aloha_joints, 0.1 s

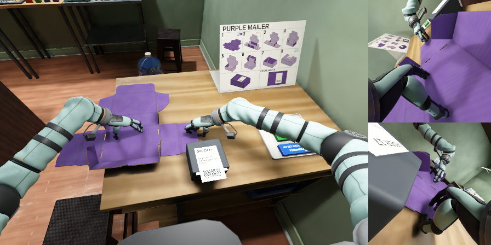R joints 46 50 -55 86 119 -48 -42, 489 -129 826, 1 26 -97, 29 92 25, 13, tips 14 21 91, 14 56 91, 5 36 62. L joints 45 34 -34 76 100 -80 -28, 530 130 833, 1 -2 -100, -21 98 -3, 81, tips 13 8 103, 17 -89 104, 4 -89 105. Torso joints 266. Base. Head -10 46. Camera 121 -16 1387, 61 -12 -78, -17 -99 2
[0.790, 0.591, -0.587, 1.328, 1.750, -1.403, -0.495, 1.00, 0.013, 0.008, 0.103, 0.017, -0.089, 0.104, 0.004, -0.089, 0.105, 0.803, 0.879, -0.965, 1.509, 2.080, -0.831, -0.737, 0.17, 0.014, 0.021, 0.091, 0.014, 0.056, 0.091, 0.005, 0.036, 0.062, 0.266, 0.000, 0.000, 0.000, -0.173, 0.802]

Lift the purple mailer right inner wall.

[0.791, 0.581, -0.596, 1.304, 1.740, -1.403, -0.503, 1.00, 0.013, 0.006, 0.103, 0.018, -0.089, 0.104, 0.003, -0.090, 0.106, 0.799, 0.880, -0.941, 1.517, 2.116, -0.840, -0.745, 0.00, 0.017, 0.028, 0.088, 0.015, 0.056, 0.091, 0.005, 0.036, 0.062, 0.266, 0.000, 0.000, 0.000, -0.173, 0.801]
